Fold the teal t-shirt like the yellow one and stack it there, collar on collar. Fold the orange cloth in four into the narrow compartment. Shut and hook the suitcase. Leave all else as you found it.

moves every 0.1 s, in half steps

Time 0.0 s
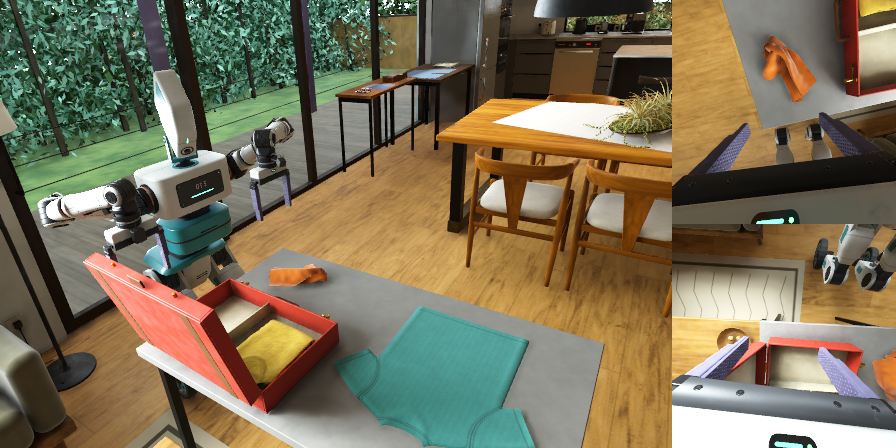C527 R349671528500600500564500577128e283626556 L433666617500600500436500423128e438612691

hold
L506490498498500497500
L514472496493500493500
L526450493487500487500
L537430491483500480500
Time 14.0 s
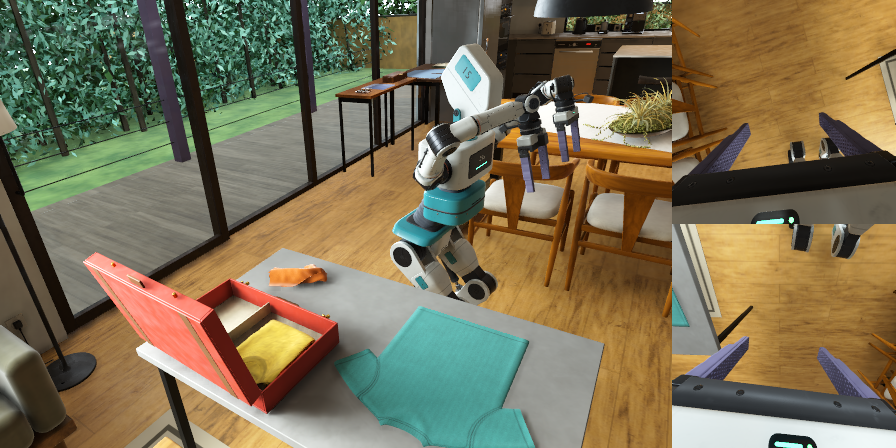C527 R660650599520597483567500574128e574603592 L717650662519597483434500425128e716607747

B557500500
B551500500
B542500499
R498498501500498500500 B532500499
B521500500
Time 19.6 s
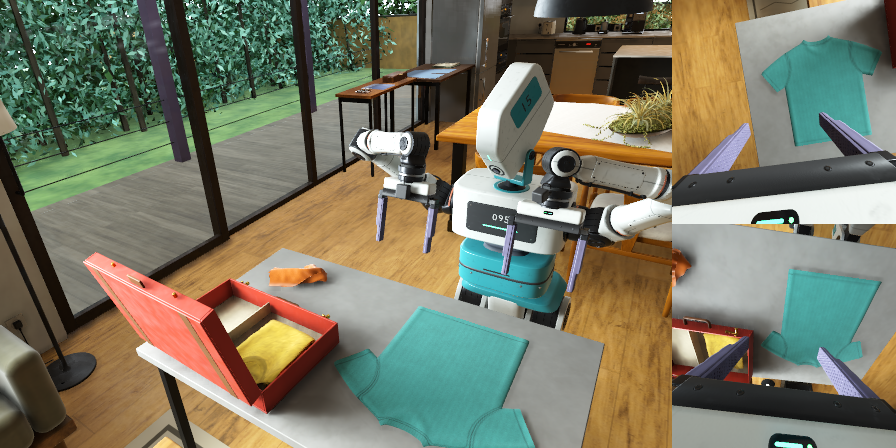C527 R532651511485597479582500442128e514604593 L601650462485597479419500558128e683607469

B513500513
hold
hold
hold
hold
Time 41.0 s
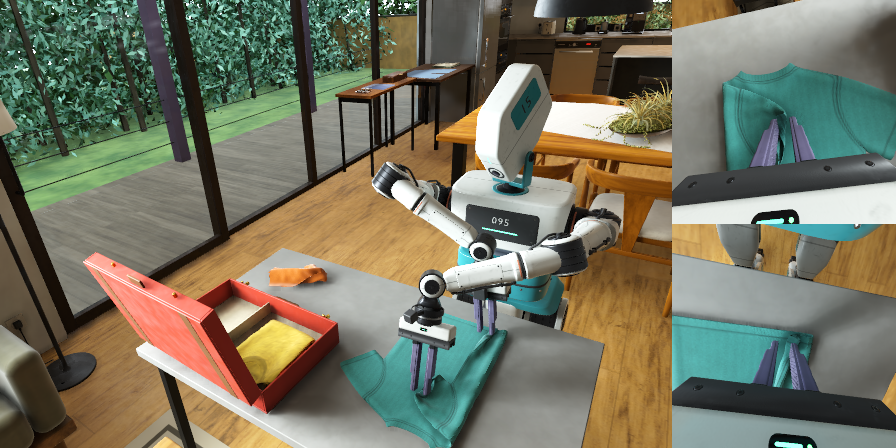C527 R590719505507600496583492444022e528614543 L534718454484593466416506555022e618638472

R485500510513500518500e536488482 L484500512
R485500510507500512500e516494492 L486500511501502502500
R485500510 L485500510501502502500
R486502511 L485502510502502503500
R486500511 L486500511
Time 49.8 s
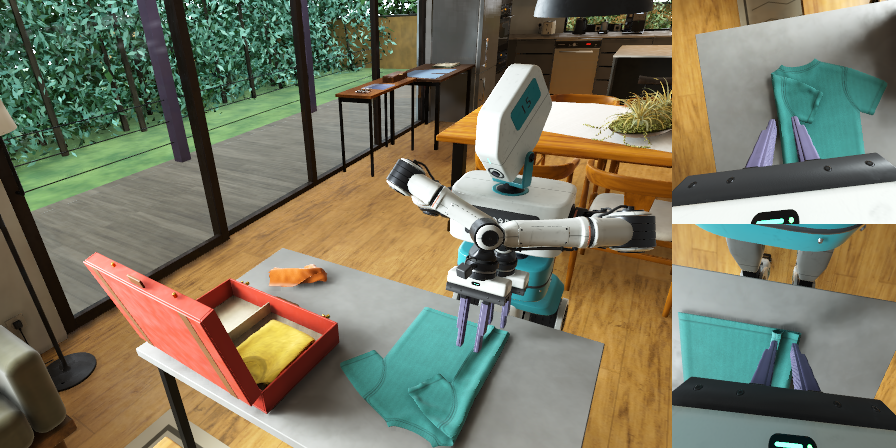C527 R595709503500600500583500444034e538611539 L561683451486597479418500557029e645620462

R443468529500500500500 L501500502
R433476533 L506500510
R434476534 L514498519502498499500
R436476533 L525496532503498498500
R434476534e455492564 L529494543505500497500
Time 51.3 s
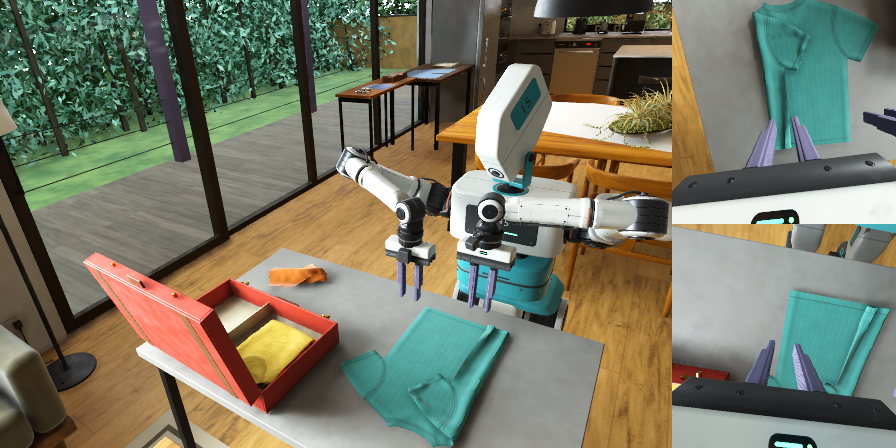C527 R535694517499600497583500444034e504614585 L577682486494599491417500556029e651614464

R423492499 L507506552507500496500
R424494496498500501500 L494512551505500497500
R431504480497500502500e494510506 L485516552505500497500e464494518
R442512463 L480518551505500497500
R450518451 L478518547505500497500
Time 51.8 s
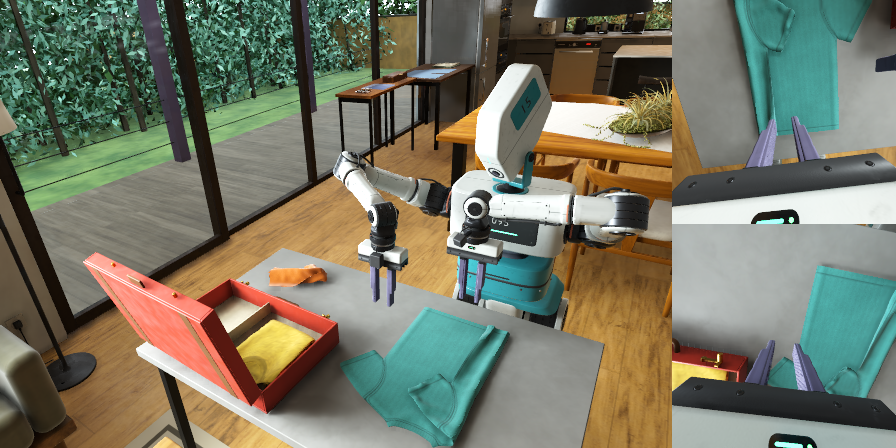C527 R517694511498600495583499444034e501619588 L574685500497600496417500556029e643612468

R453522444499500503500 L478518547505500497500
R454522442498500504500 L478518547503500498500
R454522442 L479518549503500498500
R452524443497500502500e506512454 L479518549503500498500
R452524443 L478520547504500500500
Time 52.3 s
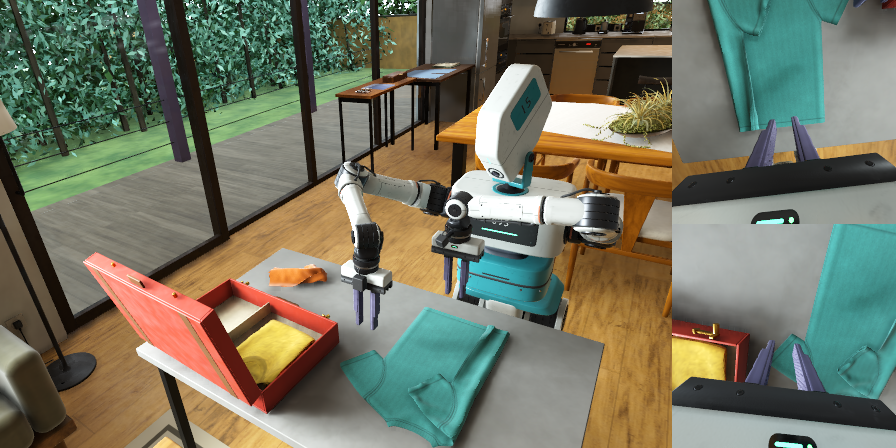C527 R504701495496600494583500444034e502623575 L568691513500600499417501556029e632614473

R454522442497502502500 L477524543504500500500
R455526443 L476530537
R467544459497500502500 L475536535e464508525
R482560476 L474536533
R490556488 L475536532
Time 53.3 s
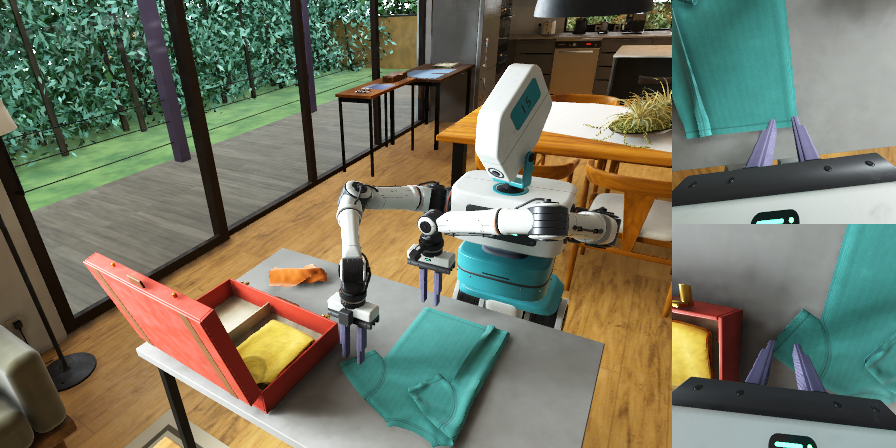C527 R495717483495600493583500444034e503634561 L555711531501600500417500556029e612624485

L494540506
L498530501
L500516500
hold
hold
hold
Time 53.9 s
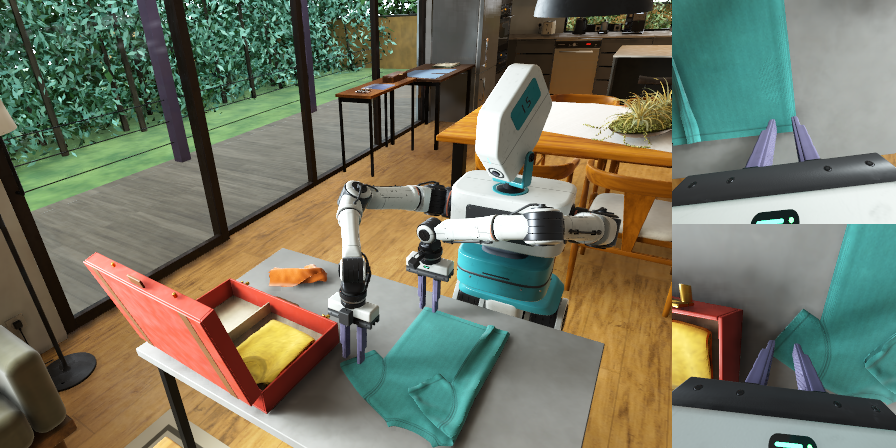C527 R495717483495600493583500444034e503633561 L554716531500600501417500556029e610627486

Le499516491
Le497536483
Le495544482
Le497548481
R500504500 L498504501e496548486
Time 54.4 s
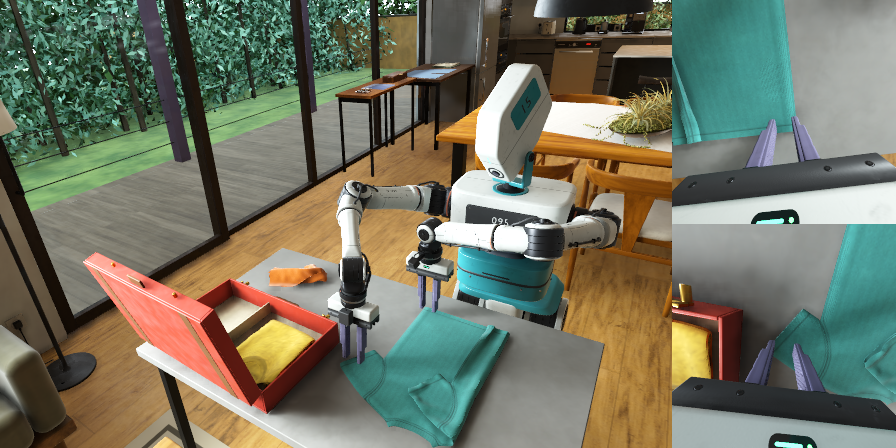C527 R495717483495600492583500444034e503633561 L554716531500600501417500556029e610636482

R497510499 L496512505e493534497
R496514500 L494518506e490522506
R497516499 L494520506498500501500e491512508
R497512499 L496514505e493508507
L497506502
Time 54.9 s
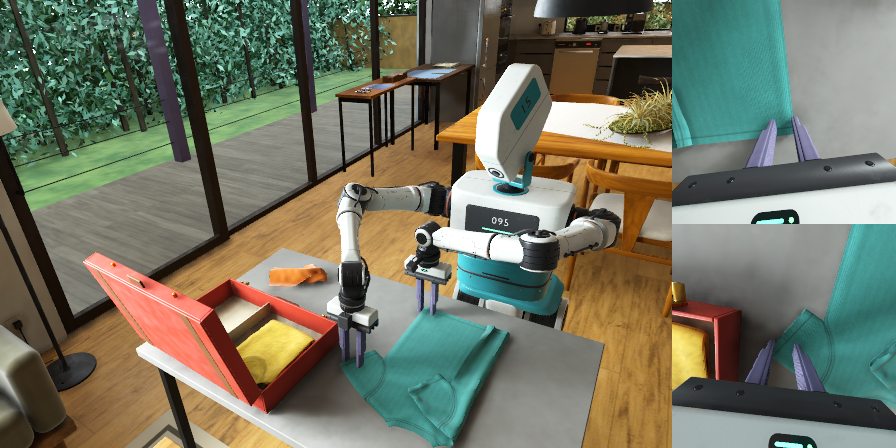C527 R494720483495600493583500444034e503635561 L553720533500600500417500556029e608642482

hold
hold
hold
R500502500
R500504500 L500502500
R500504500 L500506500
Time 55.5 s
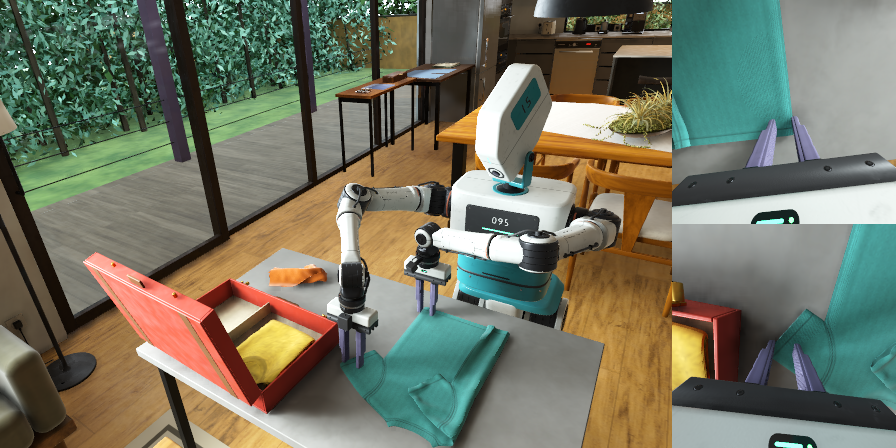C527 R494721483495600493583500444034e503635561 L553721533500600500417500556029e608642482

R500504500 L500508500
R500504500 L500506500
R500504500 L500506500
R499506498 L500508500
hold
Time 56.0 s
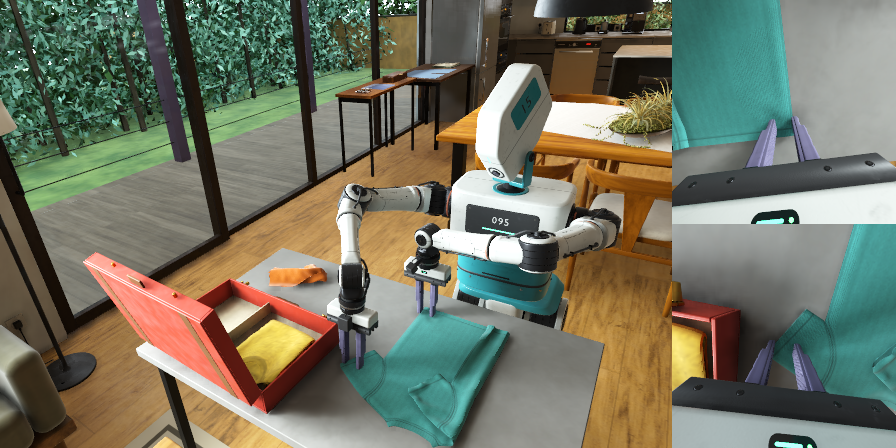C527 R494721483495600492583500444034e503636561 L553721533500600500417500556029e607643482

R500506500 L500506500
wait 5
R500508500502500499497 L500506500500500500497
L500506500500500500496
R500506500 L500506500500500500508
R500506500500500500497
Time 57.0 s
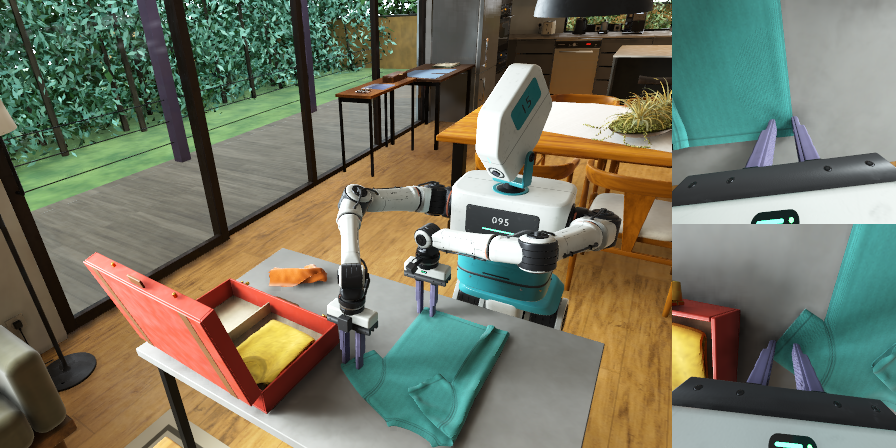C527 R494721483495600493583500444031e503636560 L553721533500600499417500556029e607643483

hold
R498506501500500500497 L500506500502502499497
hold
R498506501501500502497 L502506499500500500500
L500506500501500502497
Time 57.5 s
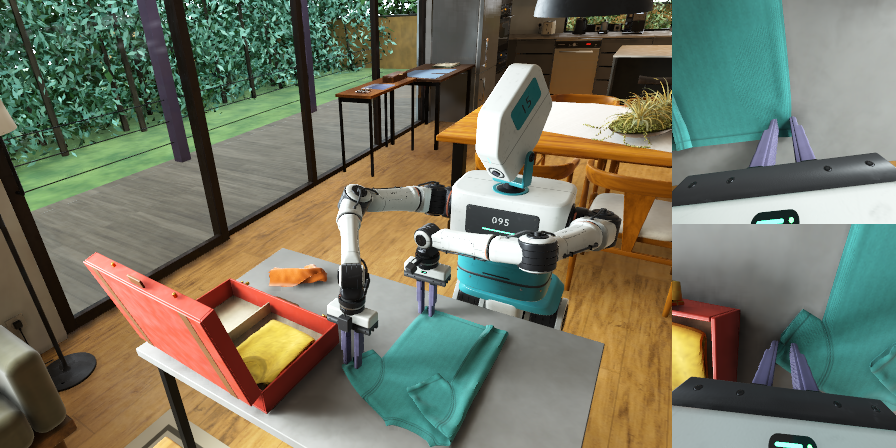C527 R494721483495600493583500444022e503636560 L553721533500600500417500556023e607643482

R500508500500500500497
L500506500500500500497
R498508501502500499497
L500506500500500500497
R498506501500500500497
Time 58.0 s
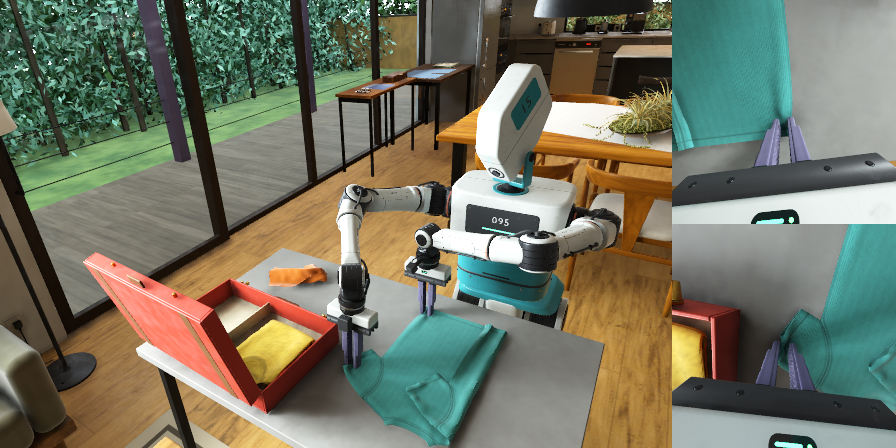C527 R494721483495600493583500444017e503636560 L553721533500600500417500556015e607643482

L500506500502500499497
R498508501500500500497
L500506500500500500497
R498508501501500502497
L500506500500500500497
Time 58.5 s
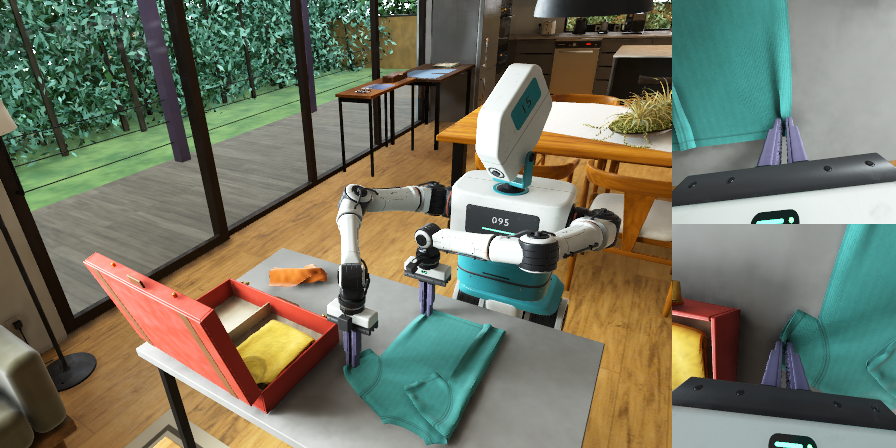C527 R494721483495600493583500444007e503636560 L553721533500600500417500557009e607643482

R498508501500500500497
hold
R499506503
hold
R498508501 L500506500500500500496
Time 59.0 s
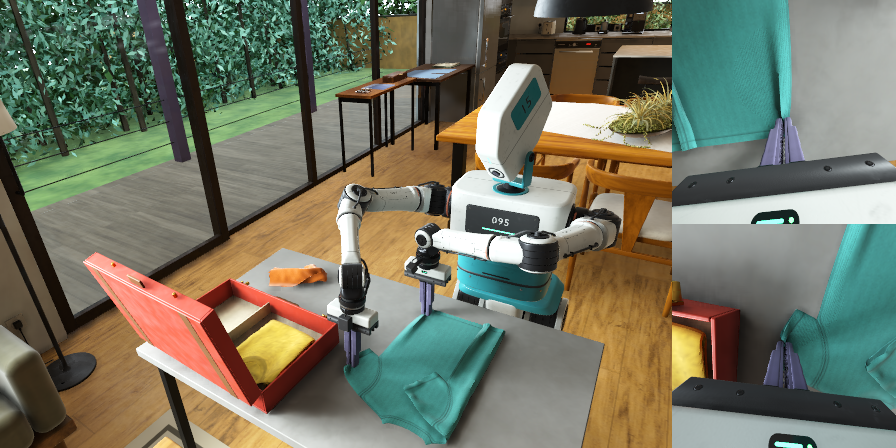C527 R494721483495600492583500444003e503636561 L553721533500600500417500556005e607643482

R498508501502500499508
hold
hold
R498506501
L500506500502500499508
hold
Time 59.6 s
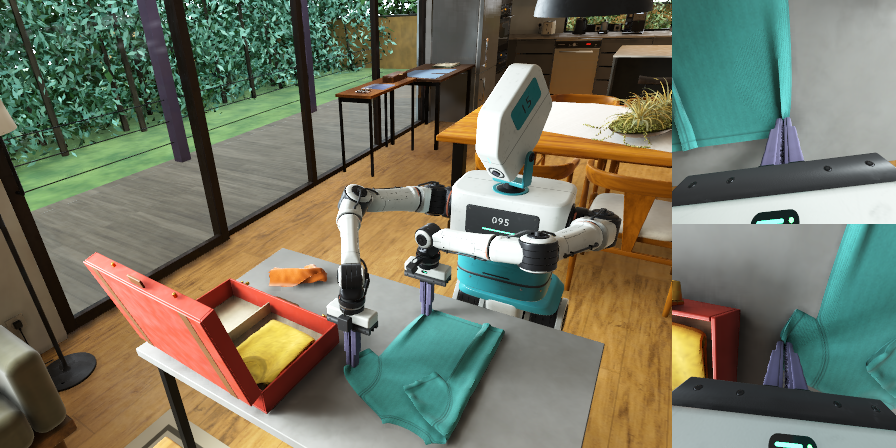C527 R494721483496600493583500444004e503636560 L553721533500600500417500556003e608643482

hold
hold
L500506500500500500508
hold
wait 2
R500496500499500503504 L502500499501500502504
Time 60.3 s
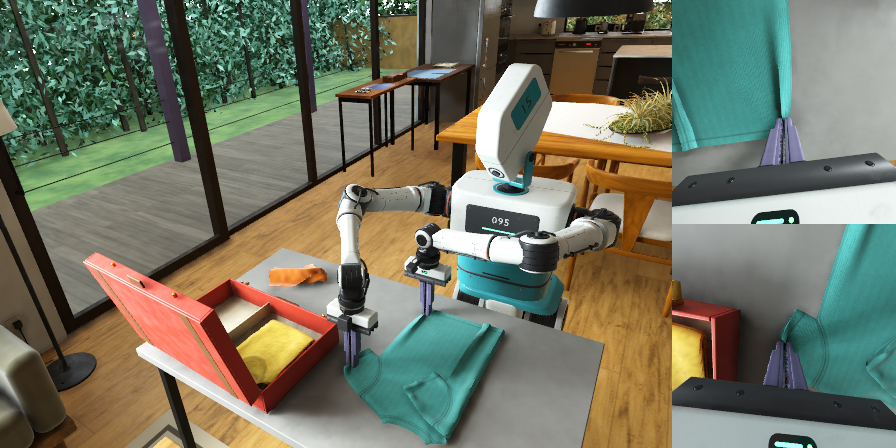C527 R494721483495600493583500444004e503636560 L553721533499600500417500556005e608643482

R502486499 L502494499
R505476497498500504500 L503490498504498502500
R508470495498500504500 L503486498505500504500
R509468492498500504500 L503484498506500506500
R512468490498500504500 L505484497504500507500
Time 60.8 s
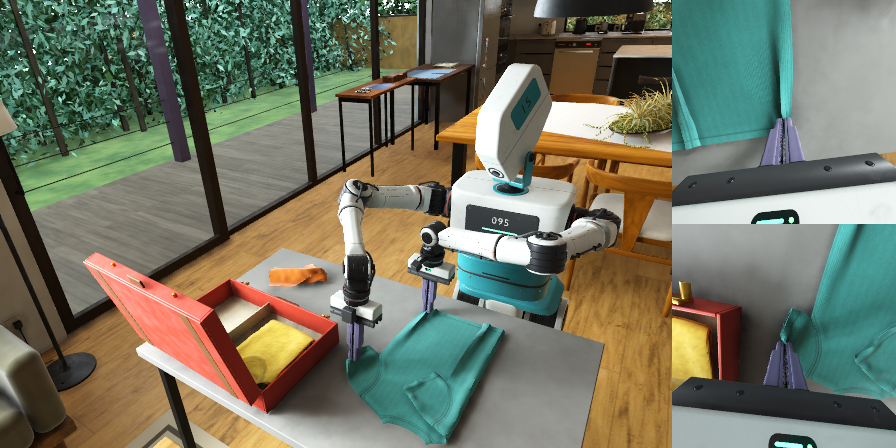C527 R496714481492599491583502444003e503632561 L554718532495600504417494556004e611642479

R517468489498500504500 L508484495504500507500
R520466487496500505500 L510482494504500507504
R524466482496500505500 L510484494506500506500
R528466480496500505500 L511484491506500506500
R533470477496500505500 L514486489504500507500
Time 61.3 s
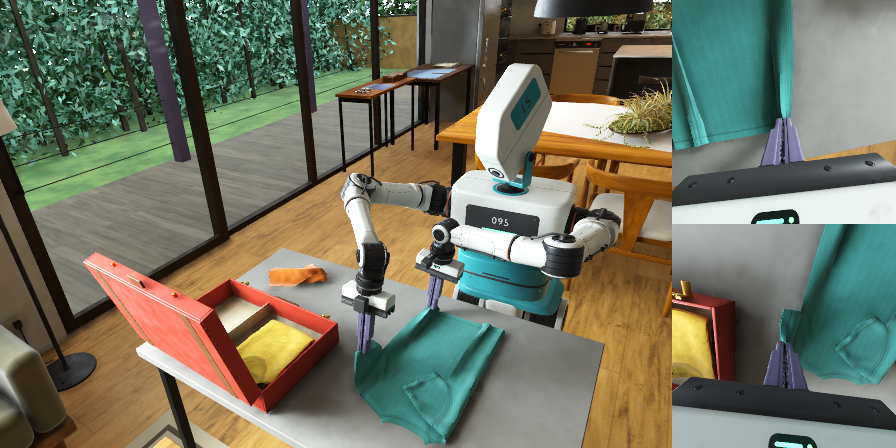C527 R502705477487598487582503444003e506627560 L557713530489599508418486555003e617640472

R536470475495500503500 L515486490505500508500
R540474473495500503500 L517486489507500507500
R542478469496500505500e526478474 L519488486507500507500
R544484468496502505500 L519492486507500507500
R545488467496502505500 L519494486505500508500
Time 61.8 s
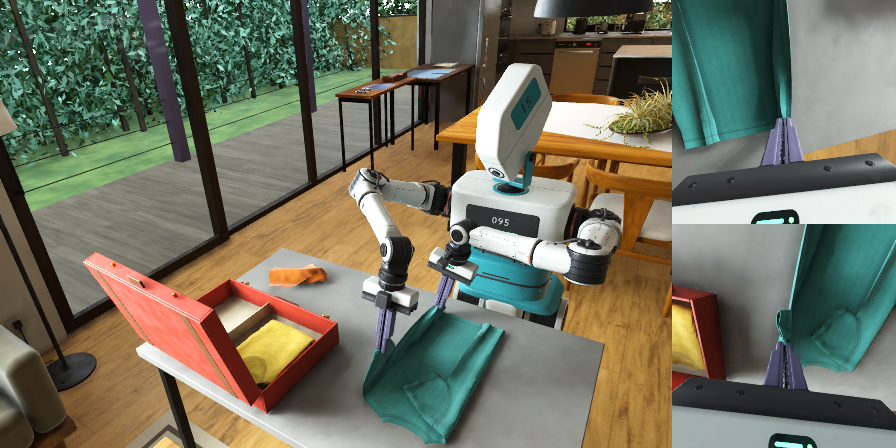C527 R514698469483597483582505443003e512622554 L562710526480597514419476554003e626640464

R547494466494500506500 L519496486505500508500
R547498466494500506500 L521498484507500507500
R546504468494500506500 L519502486507500507500
R543510471496500505500 L518504487505500508500
R540514473495500503500 L519506488505500508500
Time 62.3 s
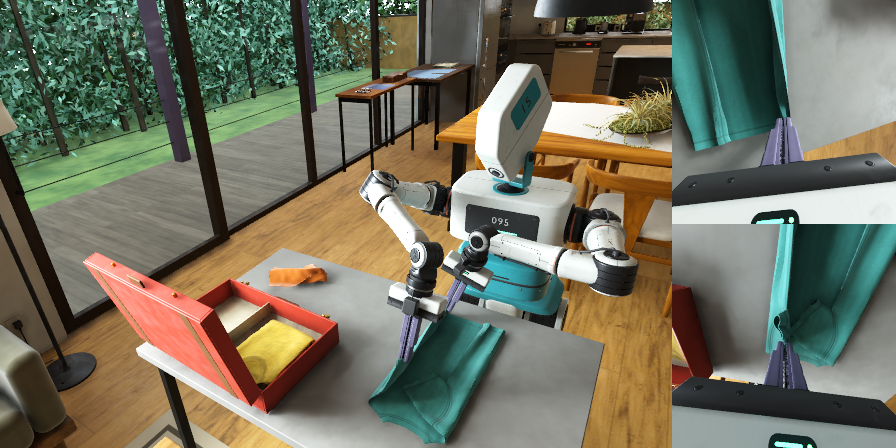C527 R527699460478595479581506442003e520621546 L567710523472594519422466553003e638643457

R538518474495500503500 L517506489505500508500
R534522476496500505500 L515508490507500507500
R529524479496500505500 L512510490507500507500
R524524482496500505500e523502481 L511512491505500508500
R519524486496500505500 L510512494504500507500
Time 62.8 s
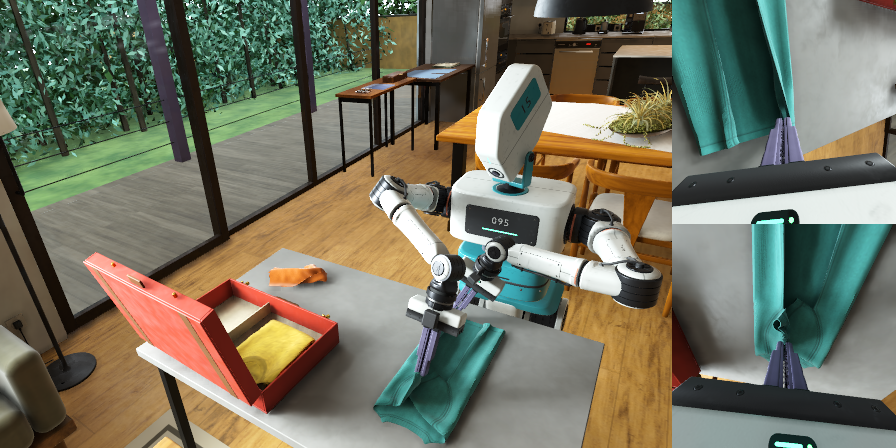C527 R535706455473593475581508442003e526622539 L571713520465591524425457550003e649648453

R516524488495500503500 L508510497504502507500
R514524491497500502500 L505510497503500505500
R510524494498500504500 L505512497503500505500
R508522495498500504500 L502510496503500505500
R507520496497500502500 L502508499505500504500
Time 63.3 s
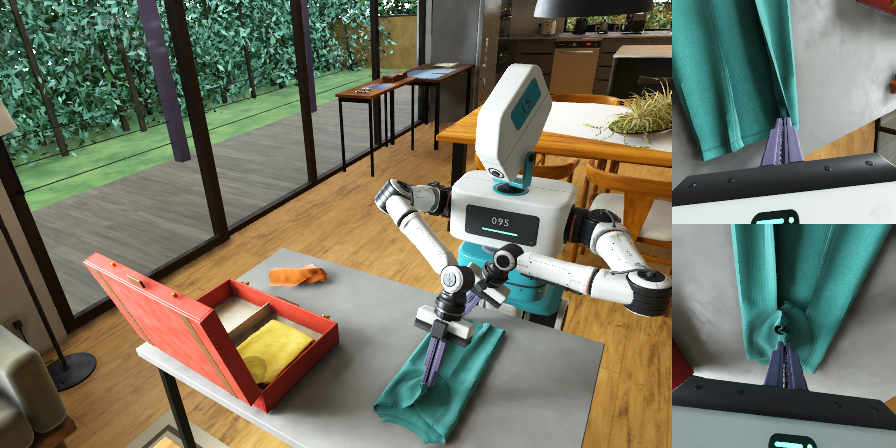C527 R539712452470591472581508442003e530624536 L572715519460588527427452549003e655652451

R503516498 L502506499503500505500
R502510499498500501500 L502504499
hold
hold
hold
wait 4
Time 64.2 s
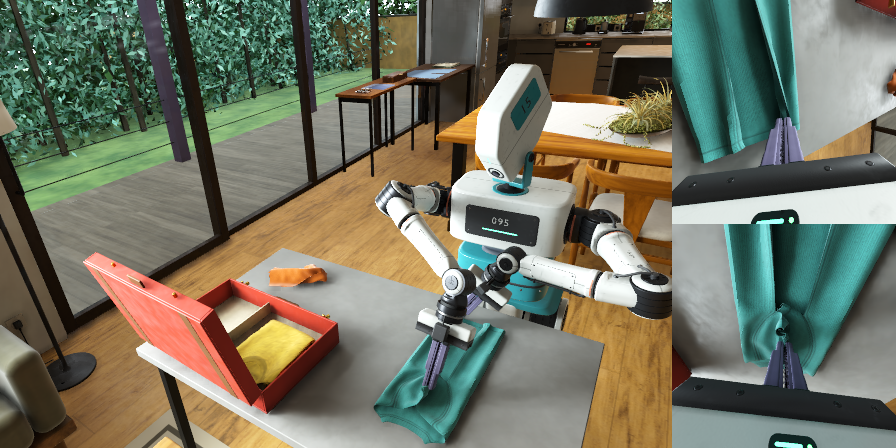C527 R539714452470591471581508441003e530625535 L572716519459587528428450549003e657654451

hold
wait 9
R500504500500502500500 L500504500495500492500
R502510499 L498508501489502483500
R502512496 L498510501486502481500
R502512496 L500508500486500481500
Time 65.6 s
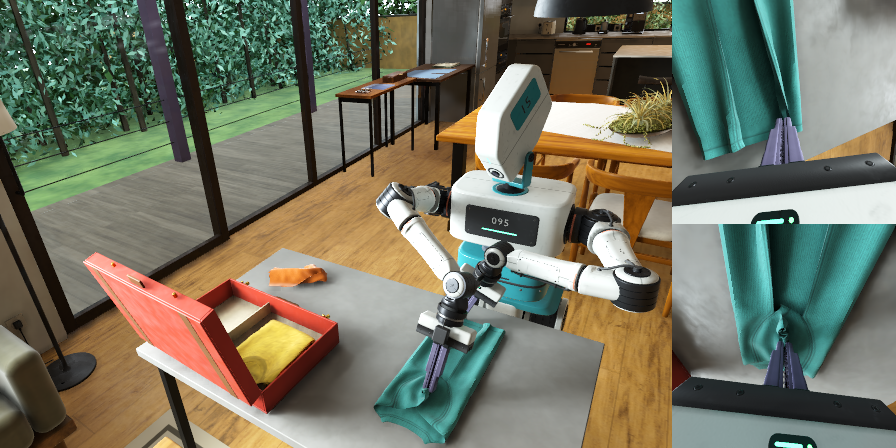C527 R539716452470591472580508441003e530626534 L572718519470593521423463553003e648650453

L502504499491498486500
L500502500497500495500
L500500500
hold
R502500499500500500518 L500500500501500502519
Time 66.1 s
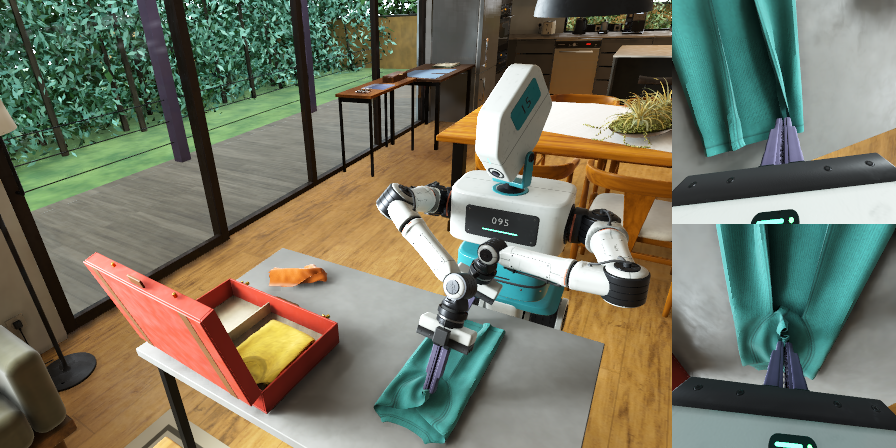C527 R539716452470591472580508441003e531627534 L572718519474595518422468553003e644648454

L500500500
L500500500500500500500
hold
hold
hold
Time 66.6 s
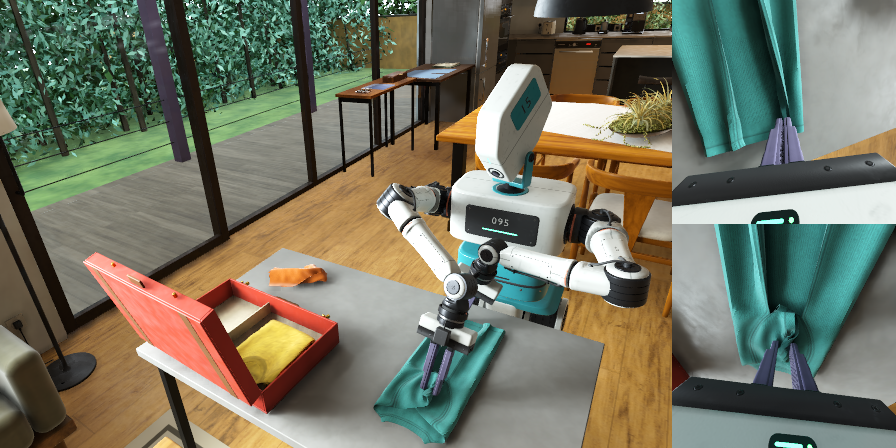C527 R540716452470591472580508441021e531627534 L572718519473595518422468553003e644648454

hold
hold
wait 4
L502500499499500498500
R506500498 L505502497495500492500e484482508
R513502494499498498500 L508504495488500484500
